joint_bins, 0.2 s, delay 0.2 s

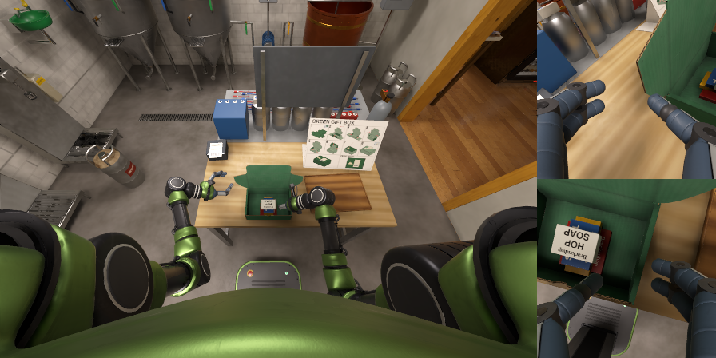R joints -4 -14 112 45 -89 69, 427 -104 132, 37 14 -92, 33 -94 -1, 52, tips 0 -34 145, 12 35 147, -12 34 147. L joints 25 2 88 56 -107 -14, 536 203 172, 68 -62 -39, -73 -58 -36, 46, tips 0 32 146, 12 -31 147, -12 -31 146. Torso joints 758. Base. Camera 98 0 947, 50 0 -87, -1 -100 0

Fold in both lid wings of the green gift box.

154 137 117 136 110 77 83 128 127 129 128 128 129 128 129 129 128 128 127 128 128 128 92 128 128 128 128 128 128 128 128 128 128 128 128 128
